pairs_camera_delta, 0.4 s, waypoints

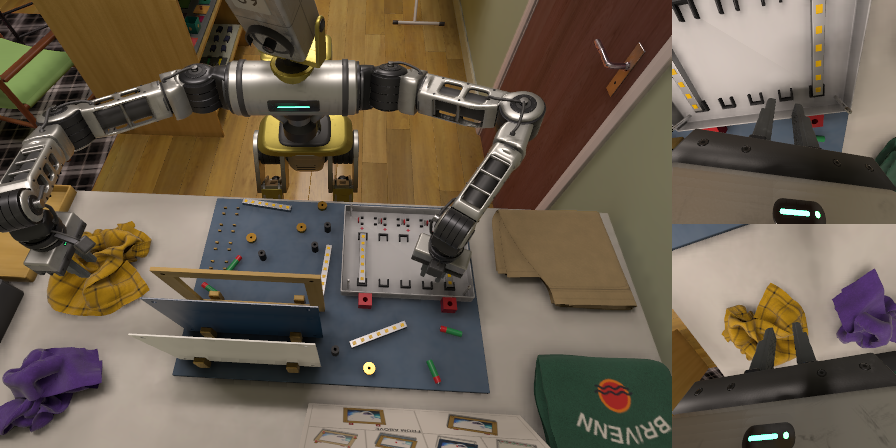R -515 85 809, 1 52 86, -6 86 -51, 24. L 223 116 916, 0 51 86, 91 36 -22, 24. Base. Camera 1726, 0 -52 -86

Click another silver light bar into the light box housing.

R: position x=+0 y=+0 z=+0 | L: position x=-69 y=+59 z=-34 rotation rx=-0.1 ry=+12.8 rz=+21.2 | base forward=+0 left=+0 turn_left=+0.0
